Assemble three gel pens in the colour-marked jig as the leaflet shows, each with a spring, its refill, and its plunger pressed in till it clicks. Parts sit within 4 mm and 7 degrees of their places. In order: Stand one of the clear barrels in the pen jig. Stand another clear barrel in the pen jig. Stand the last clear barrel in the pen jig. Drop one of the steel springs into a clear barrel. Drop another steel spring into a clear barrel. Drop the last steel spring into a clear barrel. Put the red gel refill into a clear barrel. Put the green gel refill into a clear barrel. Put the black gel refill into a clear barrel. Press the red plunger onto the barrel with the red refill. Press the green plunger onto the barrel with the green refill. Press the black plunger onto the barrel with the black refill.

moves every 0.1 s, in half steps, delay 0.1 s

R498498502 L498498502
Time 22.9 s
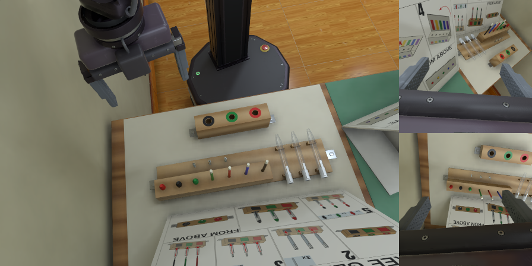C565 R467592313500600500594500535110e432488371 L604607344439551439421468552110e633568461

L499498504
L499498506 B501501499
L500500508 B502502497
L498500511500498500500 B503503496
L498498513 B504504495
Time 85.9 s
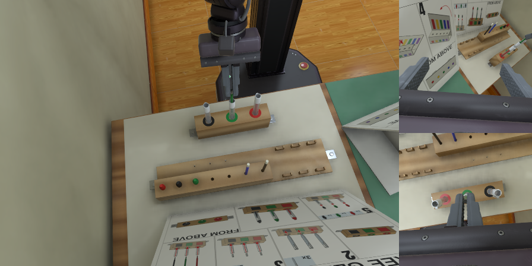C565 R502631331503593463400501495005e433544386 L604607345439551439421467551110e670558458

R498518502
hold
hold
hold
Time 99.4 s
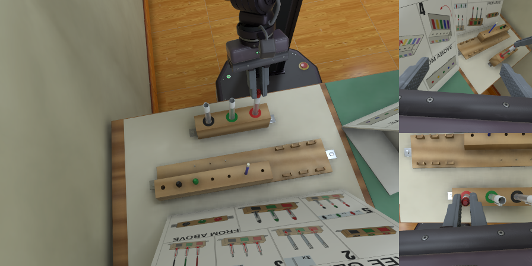C565 R517634333508592462402500478012e439550379 L604607345439551439421467552110e670558458

R498504502
R498510502
R498514502
R500516502500498500500
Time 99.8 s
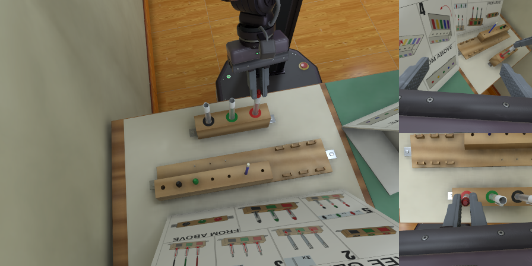C565 R517635333508592462402500478012e439550380 L604607345439551439421467552110e670558458

R497518505
hold
R496512503
R496502503
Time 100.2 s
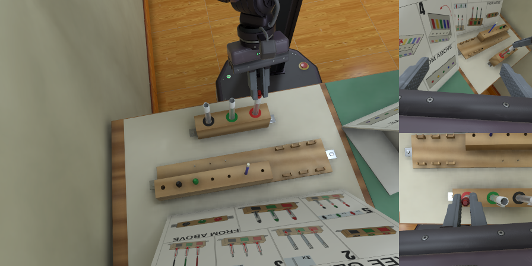C565 R517636333509592461403500478012e439550380 L605607345439551439421467552110e670558457

R496492503
R496484503e501490494
R498482502e499490494
R499490504e501494496
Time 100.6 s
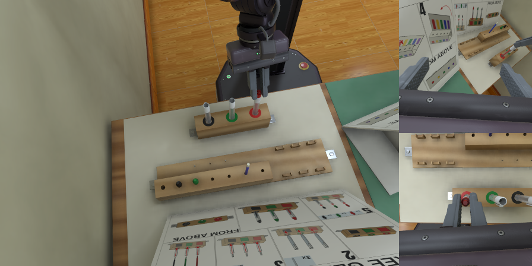C565 R517634333509592463403500478012e439549379 L604607344439551439421467551110e670558458

hold
hold
hold
R498510500
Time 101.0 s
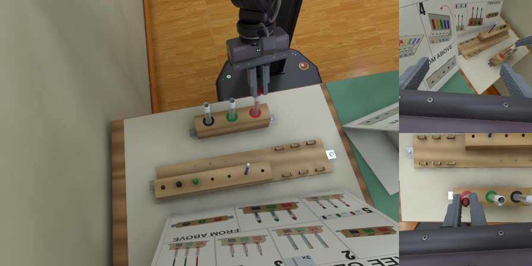C565 R517633333509592462403500478012e439549379 L604607345439551439421467552110e670557458

R498518500500500500514
R498514502
hold
hold
